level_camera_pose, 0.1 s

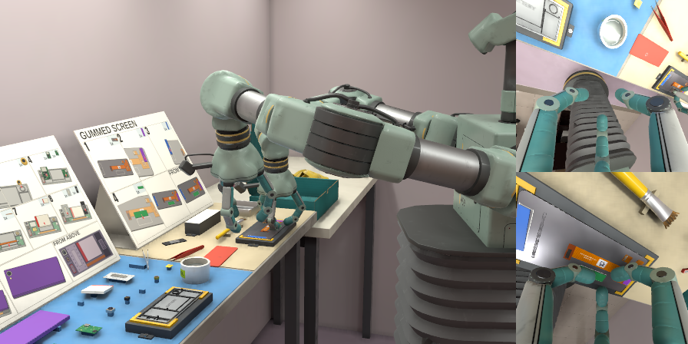R 48 444 1482, 5 99 16, 34 -16 93, 24, tips 0 -19 130, 19 11 133, -17 10 132. L -30 320 1127, 9 97 24, -58 -14 80, 46, tips 0 31 147, 27 -15 147, -27 -15 146. Camera 458, 0 20 98, 100 1 0
R512611620505599516534484593024t500500500i500500500m500500500 L493580532509597524442486580046t500500500i500500500m500500500

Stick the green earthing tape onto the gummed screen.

R512611621506599516533483593032t500489506i499499500 L492580532509597524442486580046t500500499
